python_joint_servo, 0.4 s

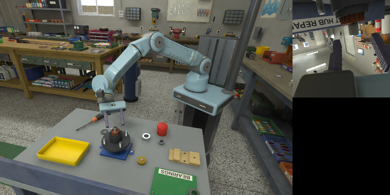R joints 15 62 10 65 48 65 46, 784 35 137, 39 77 -50, -89 45 -1, 47. Torso joints 578. Camera 1024 470 505, -63 -63 -46, -72 70 3
arm.servo_j([0.255, 1.090, 0.170, 1.129, 0.832, 1.128, 0.804])
arm.gripper.move(0.047)
torso.move(0.578)

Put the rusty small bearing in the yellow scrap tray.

arm.servo_j([0.262, 1.123, 0.185, 1.148, 0.857, 1.097, 0.760])
